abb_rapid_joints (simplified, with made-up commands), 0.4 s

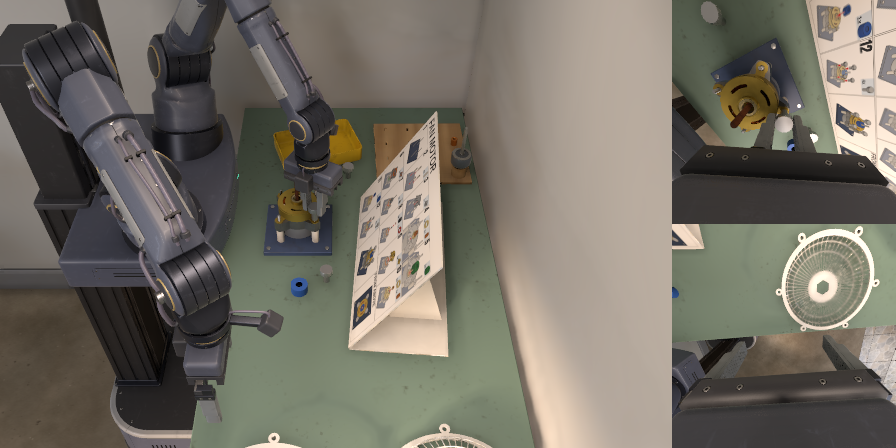R joints 21 1 -37 101 -11 62 -53, 231 -542 256, 0 0 -100, 0 -100 0, 110. L joints -56 51 -20 106 1 38 101, 352 -58 117, 0 0 -100, 87 -50 0, 24. Torso joints 580. Base. Camera 402 -1026 1086, 0 69 -73, 100 0 0
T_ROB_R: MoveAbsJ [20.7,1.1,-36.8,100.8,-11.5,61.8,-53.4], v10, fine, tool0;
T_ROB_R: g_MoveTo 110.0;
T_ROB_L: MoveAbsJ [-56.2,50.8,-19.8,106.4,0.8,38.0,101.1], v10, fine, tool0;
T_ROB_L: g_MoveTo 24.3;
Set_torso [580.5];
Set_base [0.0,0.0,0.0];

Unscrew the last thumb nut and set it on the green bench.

T_ROB_R: MoveAbsJ [20.7,1.1,-36.8,100.8,-11.4,61.7,-53.4], v10, fine, tool0;
T_ROB_L: MoveAbsJ [-66.3,54.5,-33.4,106.5,19.0,39.9,141.1], v150, fine, tool0;
T_ROB_L: g_MoveTo 0.4;
Set_base [0.0,-0.1,0.0];
